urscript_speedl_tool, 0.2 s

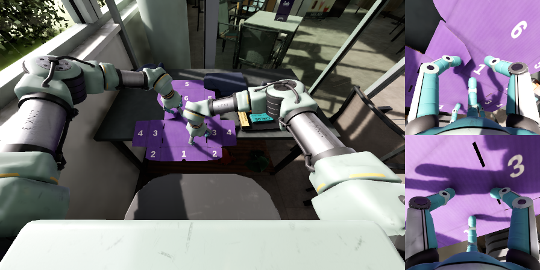R -26 581 411, 0 97 25, 51 21 -84, 74, tips 0 -45 147, 39 23 147, -39 22 147. L -133 527 543, 13 95 29, 34 -32 88, 51, tips 0 34 147, 28 -16 147, -29 -17 147. Base. Camera 1400, 0 81 58, 100 0 0

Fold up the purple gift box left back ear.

speedl(in_tool([0.000, 0.000, 0.000, 0.00, 0.00, 0.00]), a=5) # right
rq_move(120) # right
set_thumb([0.000, 0.000, 0.000]) # right
set_index([0.000, 0.000, 0.000]) # right
set_middle([0.000, 0.000, 0.000]) # right
speedl(in_tool([0.008, -0.001, 0.004, 0.00, 0.00, 0.00]), a=5) # left
rq_move(163) # left
set_thumb([0.000, 0.000, 0.000]) # left
set_index([0.000, 0.000, 0.000]) # left
set_middle([0.000, 0.000, 0.000]) # left
set_base([0.000, 0.000, 0.00])
